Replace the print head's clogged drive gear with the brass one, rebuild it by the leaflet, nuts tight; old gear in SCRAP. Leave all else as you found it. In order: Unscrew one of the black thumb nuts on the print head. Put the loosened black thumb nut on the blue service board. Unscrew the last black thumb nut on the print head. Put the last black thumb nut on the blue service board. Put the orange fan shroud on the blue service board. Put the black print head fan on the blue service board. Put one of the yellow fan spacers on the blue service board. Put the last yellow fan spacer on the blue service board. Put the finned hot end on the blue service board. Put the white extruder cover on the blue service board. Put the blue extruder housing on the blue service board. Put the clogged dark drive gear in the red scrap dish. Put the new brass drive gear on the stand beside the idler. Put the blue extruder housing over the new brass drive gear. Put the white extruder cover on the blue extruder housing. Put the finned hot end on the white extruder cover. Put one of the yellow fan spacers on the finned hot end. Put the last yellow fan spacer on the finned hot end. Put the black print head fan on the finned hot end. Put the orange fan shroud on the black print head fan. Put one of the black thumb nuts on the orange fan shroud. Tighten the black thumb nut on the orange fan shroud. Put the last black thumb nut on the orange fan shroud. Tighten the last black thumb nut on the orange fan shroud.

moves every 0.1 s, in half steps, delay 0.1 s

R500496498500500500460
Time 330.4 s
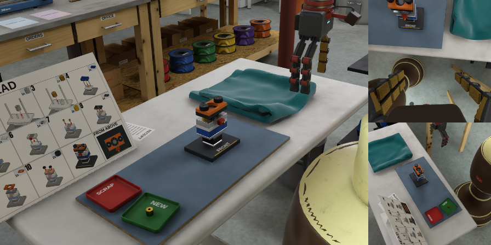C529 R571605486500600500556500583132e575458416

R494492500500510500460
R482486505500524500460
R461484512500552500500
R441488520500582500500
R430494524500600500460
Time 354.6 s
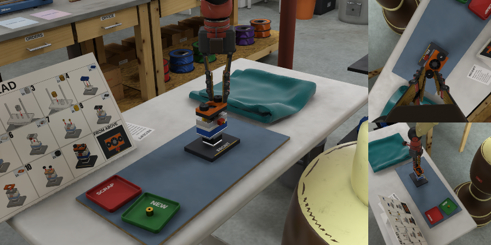C529 R515619507500600500400500499023e546478436

hold
R500496498500500502510
R500496498500500502509
hold
hold
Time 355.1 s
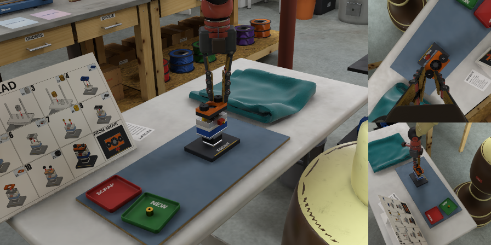C529 R515619507499600500400499497023e547478436

hold
hold
hold
hold
R500496496500504500500
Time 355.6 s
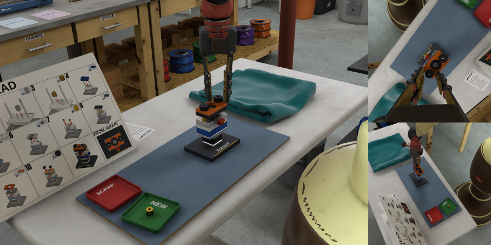C529 R515619507499600500400499497032e547478436

R500496496500526500500
R500498498500556500500
R502498498500588500500
R502496498500610500500
R500496498500620500500
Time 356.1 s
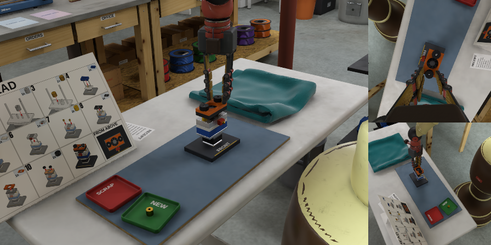C529 R516619507499600501415499552032e547478436

R500496498500622500500
R500496496498622500500
R502496496498622500500
R502496498500622500500
R502496498500622500500
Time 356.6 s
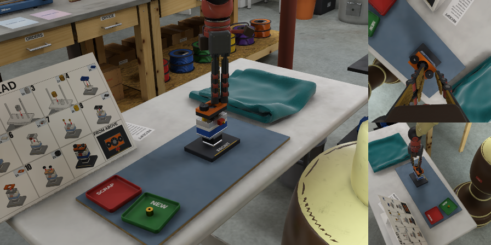C529 R516619507499600501508499600032e547478436

R500496498498622500500
R500496498498622500500
R500496498500622500500
R500496496500622500500
R502496496500624500500
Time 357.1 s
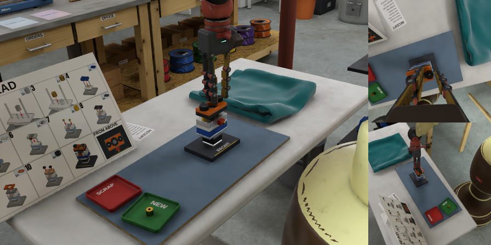C529 R516619507499600501593500538032e547478436

R502496496500624500500
R500496496500622500500
R500496496498622502500
R500496498500622502500
R500496498500622500500
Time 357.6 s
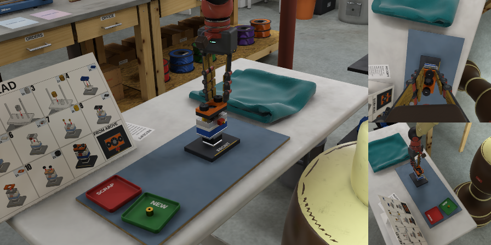C529 R516619507499600501575501434032e547478436

R500496496500622500500
R500496496500622500500
R500498496498622500500
R500496498498622500500
R500496498500622500500
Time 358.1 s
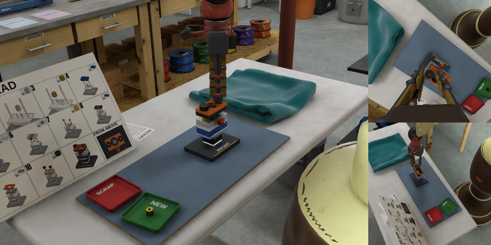C529 R516619507500600500475500403032e547478436

R500496498500614500500
R500496496500574500500
R500496498500530500500
Re491496509
hold
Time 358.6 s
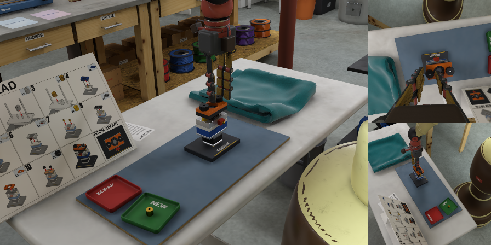C529 R515619507499600500428500431032e546478436

hold
R500496498502498500486
hold
R500496496500500500500
hold
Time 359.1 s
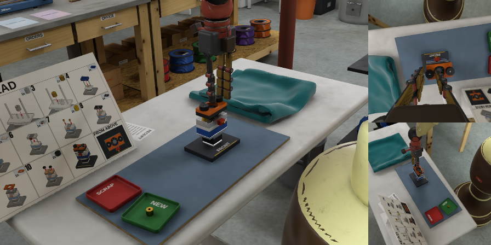C529 R515619507500600501428500430028e546477436

hold
hold
hold
R502496498500500500494
R502496498500496500500
R502496498502474500500
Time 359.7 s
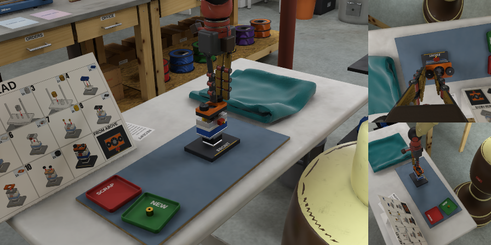C529 R515619507500600500428500430023e546478436

R502496498502444500500
R502496498502412500500
R502496498502390500500
R502496498502380500500
R502496498502378500500
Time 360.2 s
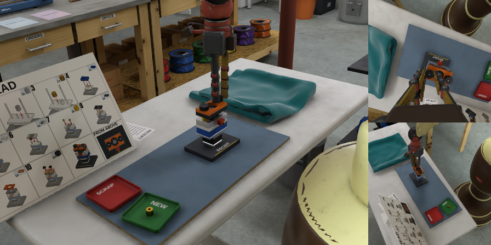C529 R515619507499600500488500401023e546477436

R502496498502376500500
R502496498502376500500
R502496498502376500500
R502496498502376500500
R502496498502376500500
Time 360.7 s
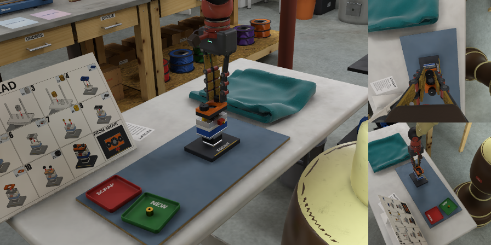C529 R516619507499600500584500445023e546478436

R500496498502376500500
R500496498502378500500
R500496498502378500500
R500496498502378500500
R500496498502376500500
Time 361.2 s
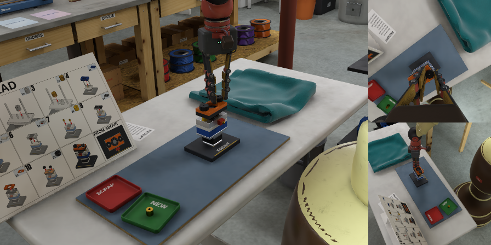C529 R516619507500600500587500550023e546478436

R500496498502376500500
R500496498502378500500
R500496498502378500500
R500496498502378500500
R500496498502378500500
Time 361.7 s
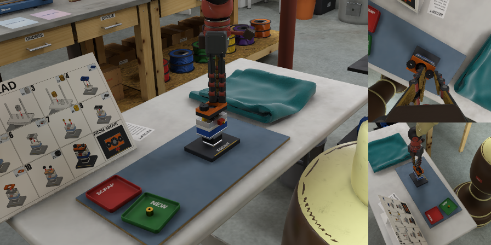C529 R516619507500600500494500600023e546478436

R500496498502378500500
R500496498502376500500
R500496498502376500500
R500496496502378500500
R500496496502386500500
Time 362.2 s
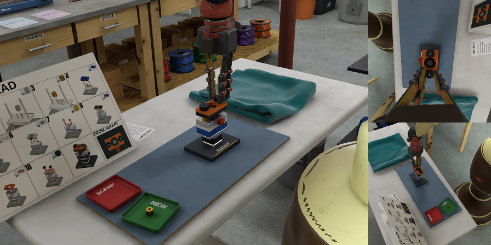C529 R515619507500600500408500539023e546478436

R500496496502426502500
hold
hold
R500496498500500500500
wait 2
R500496498500500500510
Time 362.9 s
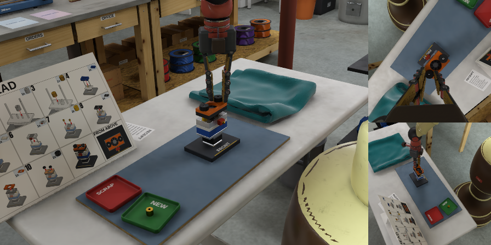C529 R515619507500600501400500497023e546478436

hold
hold
hold
hold
Re494498508
R502496496500504500500
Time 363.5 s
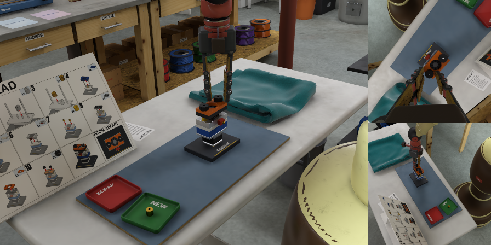C529 R515619507500600500400500497033e546478436

R502496496500526500500
R500496498500556500500
R500496498500586500500
R500496498500606500500
R500496498500616500500
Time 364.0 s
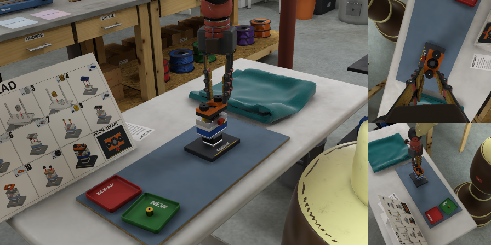C529 R515619507500600500414499551033e546477436

R502496498500618500500
R502496498500618500500
R502496498500618500500
R500496498500618500500
R500496498500618500500
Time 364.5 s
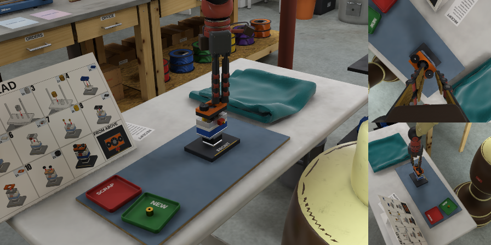C529 R516619507500600501503499600033e546477436

R500496496500618500500
R500496496500618500500
R500496496500618500500
R502496498500618502500
R502496498500620502500
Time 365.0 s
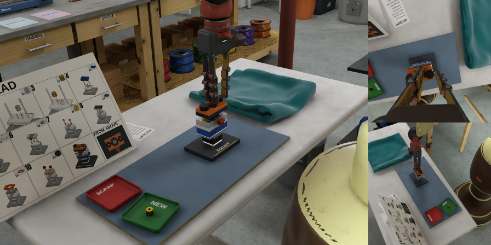C529 R516619507500600501589500546033e546477436

R502496496498620500500
R500496496498618500500
R500496498500618500500
R500496498500618500500
R500496496500618500500
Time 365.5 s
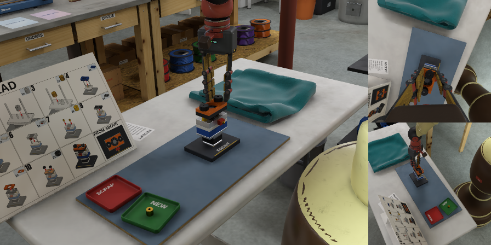C529 R516619507500600501582500443033e546477436

R500496496500618500500
R500496496500610500500
R500496496500570502500
R500496498500528502500
hold
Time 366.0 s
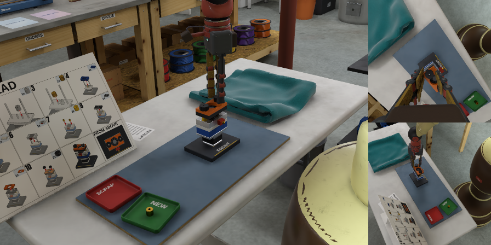C529 R516619507499600500522501403033e547477436

hold
R500498498500498500486
hold
hold
hold
hold
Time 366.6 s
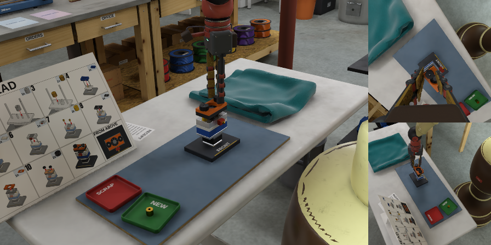C529 R516619507499600500523500403030e547478436

hold
hold
hold
R500496498502496500494
R500496498502474500500
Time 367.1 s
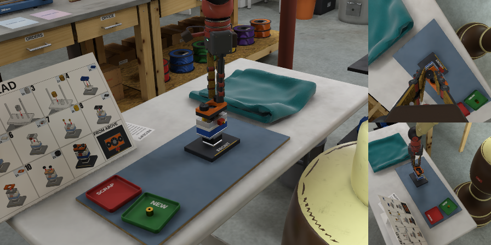C529 R516619507499600500523500403023e547478436

R500496498502446500500
R500496498502414500500
R500496498502394500500
R500496498502384500500
R500496498502382500500
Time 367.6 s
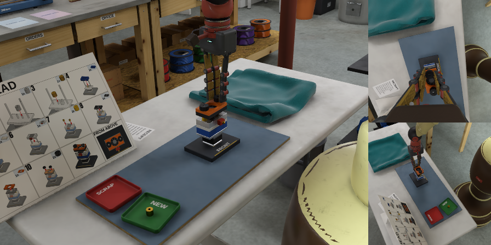C529 R516619507499600500578501438023e546478436

R500496498502382500500
R500496498502382500500
R500496498502382500500
R500496498502382500500
R500496498500380500500
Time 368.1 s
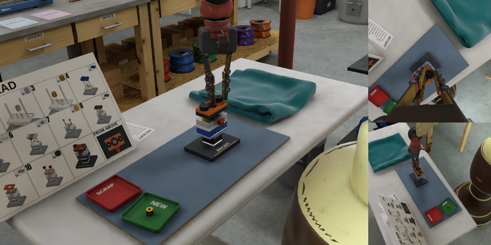C529 R516619507500600501592500539023e546478436

R500496498500380500500
R500496498502382500500
R500496498502382500500
R500496498500382500500
R500496498502382500500
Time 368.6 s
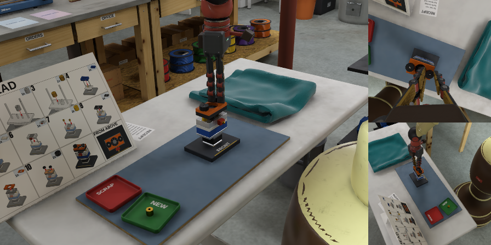C529 R516619507500600500510500599023e546478436

R500496498502382500500
R500496498502382500500
R500496498500382500500
R500496498500380500500
R500496498502380500500
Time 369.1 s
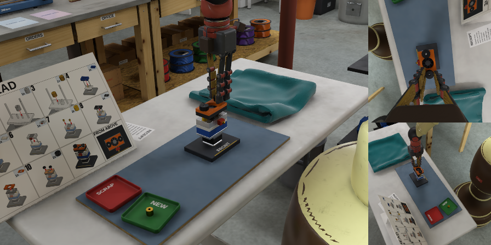C529 R515619507500600500418500557023e546478436

R500494498502390500500
R500492498502430500500
R500490498500472500500
hold
Re496496508
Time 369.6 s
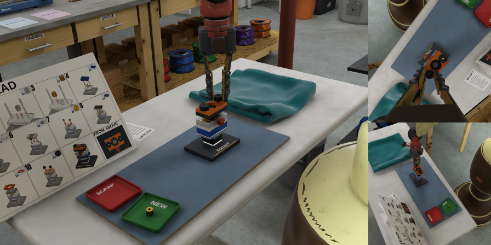C529 R515618507500600500400500496023e546477436

hold
hold
R500490496
R500482496
R502470496
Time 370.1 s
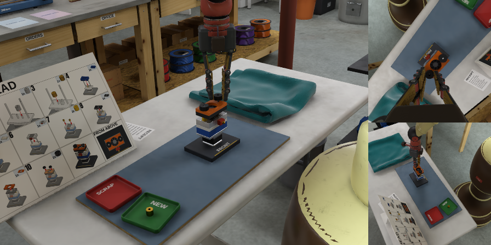C529 R515617507500600500400500497023e546476435

R508464499500506500500
R532472504500540500500
R557486512500580500500
R571508515500604502500
R569524514500612500500
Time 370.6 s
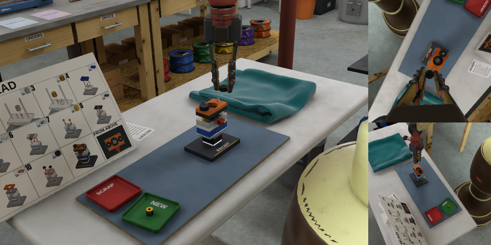C529 R523612509499600501406499534023e552473435

R560536510500614498500
R550538509500614498500
R544540509500616500500
R542542507500616500500
R540550505500616498500
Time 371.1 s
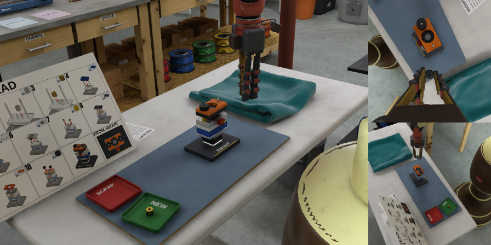C529 R537623512499600500482500598023e557479441

R534554504500614498500
R528560504500614500500
R522564503502610500500
R514566501500598500500
R508562499500578500500
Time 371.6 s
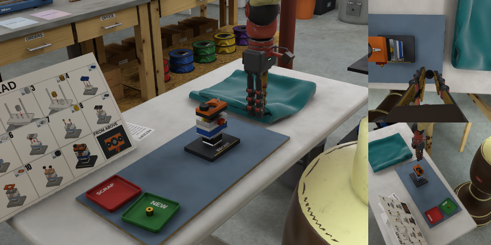C529 R545639514500600500574500568023e559490449

R504546498502546500500
R502530498
R500516496
R500510496500500500500
hold
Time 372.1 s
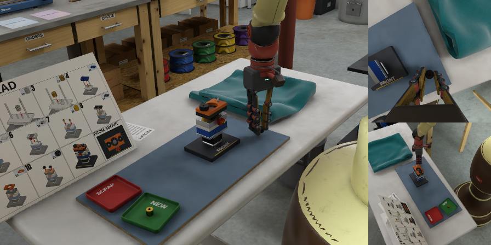C529 R546649514500600501590500545023e559495453

hold
hold
R502502496
R500510496
R500510498
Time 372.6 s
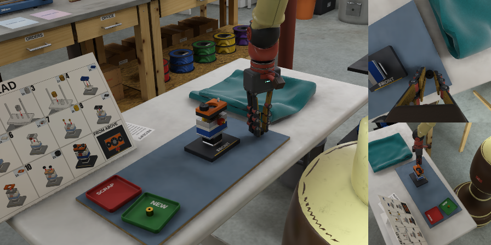C529 R546651514500600500590500544023e559496453

R500506500
hold
hold
hold
hold
R500496496500500500512
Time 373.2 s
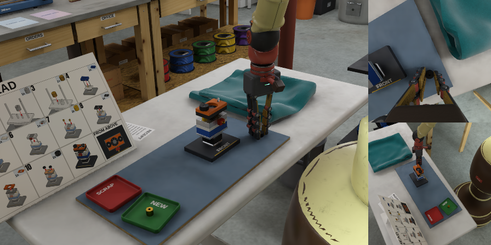C529 R546652514500600500590500544023e558497454

hold
hold
hold
hold
hold
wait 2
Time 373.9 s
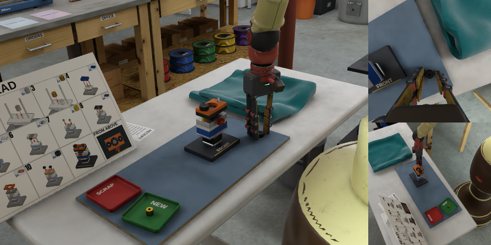C529 R546652514500600500590500544035e558497454

R500494498
R500478498
R500456498500506500500
R498430496500534500500
R494414494500564500500
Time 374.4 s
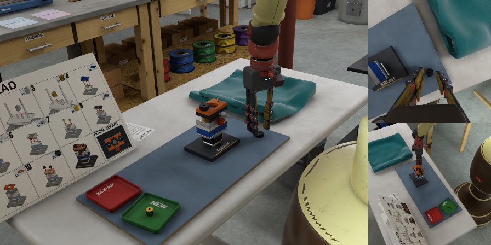C529 R545645514500600500593500536035e559492451

R485408491500588500500
R475412486498600500500
R467422482498604500500
R461432480498604500500
R455440477498606500500
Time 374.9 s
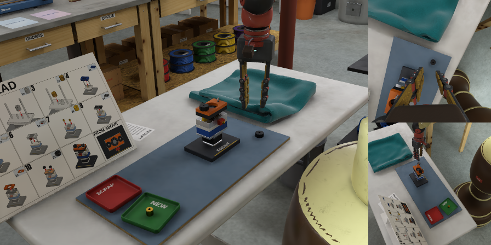C529 R539624510500600501588501452035e557478440

R451446475500606502500
R446454471500604502500
R442460468498604502500
R436468468498606500500
R432478466498604500500
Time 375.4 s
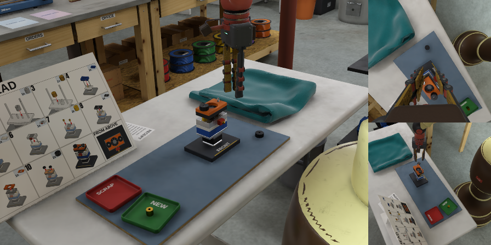C529 R524613504500600501512501401035e551472432

R430488466500598500500
R432494466500588502500
R442504468500572502500
R453512475500554502500
R473516484500536502500
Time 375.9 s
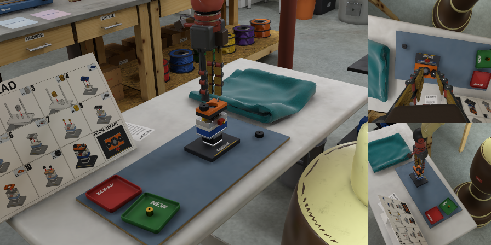C529 R507614496500600501443501418035e544472428

R489514491500520502500
R496506496
R500500496500502500500
hold
R500496496
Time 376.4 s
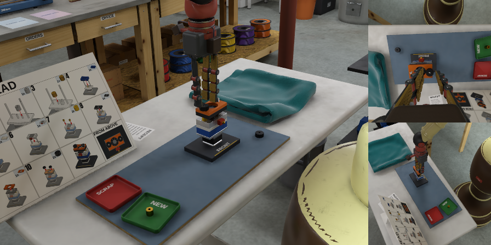C529 R506616495500600501436500423035e542473429

R500498498
R500506498
R500516498
R500516496
R500510498
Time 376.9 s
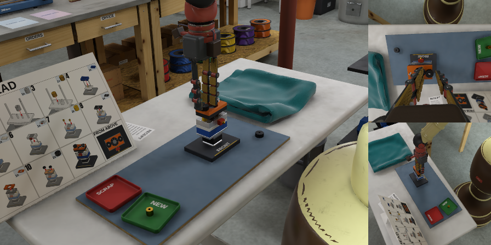C529 R506619495500600500436500423035e541475430

hold
hold
hold
R500496498500500500481
hold
hold
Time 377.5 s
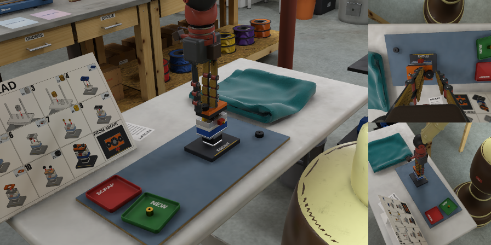C529 R506620495500600501436500423035e541475430

hold
hold
hold
hold
hold
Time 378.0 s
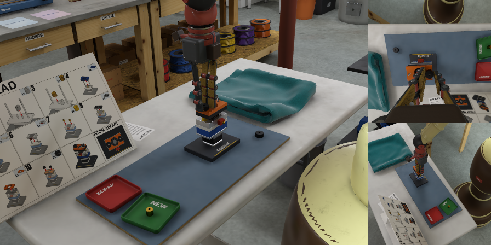C529 R506620495500600501436500423023e541475430

hold
R500496496500500500490
R500496498500486500500
R500496498500460500500
R500496498500428500500
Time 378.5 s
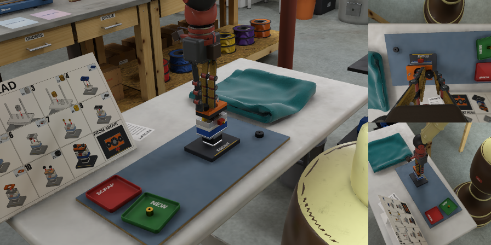C529 R506620495500600500441500419023e541475430

R502496498500400502500
R502496498500382502500
R502496498502378500500
R502496498502378500500
R500496498502378500500
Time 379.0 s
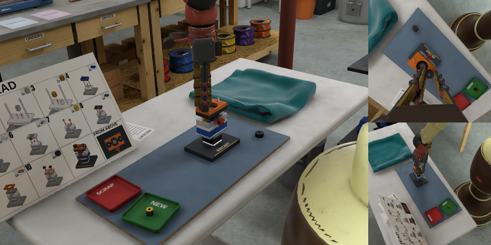C529 R506620495500600500531500405023e542475431

R500496498502376500500
R500496498502376502500
R500494498502378502500
R500494498502378502500
R500494498502378502500
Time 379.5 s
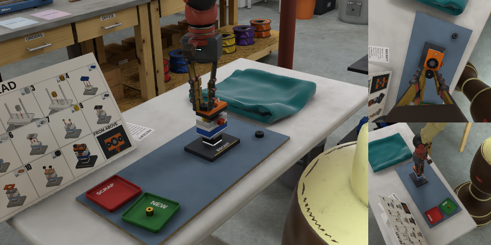C529 R506620495500600500599500486023e541475431

R500494498502378502500
R500494498502378502500
R500494498502378502500
R500494498500378502500
R500494498500378500500
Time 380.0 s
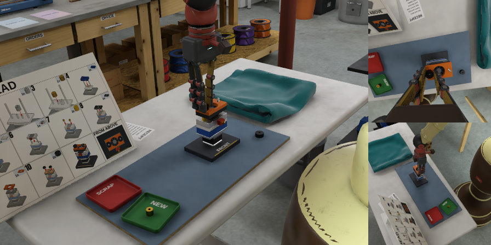C529 R506620496500600500558500582023e542475430

R500494498500376500500
R500494498502376500500
R500494498502378502500
R500494498500378502500
R500494498502378500500
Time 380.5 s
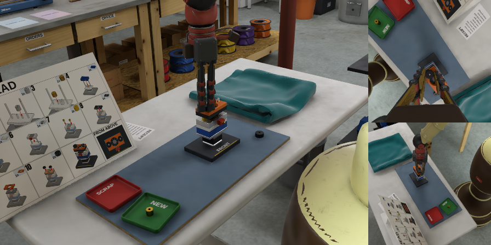C529 R506620496499600500453500588023e542476430

R500494496502378500500
R500494496502378500500
R500494496502378502500
R500494496502404502500
R500494496502450502500
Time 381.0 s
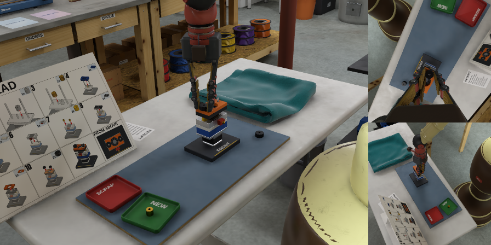C529 R506619496500600500400500499023e542476430

hold
Re491500511
hold
hold
hold
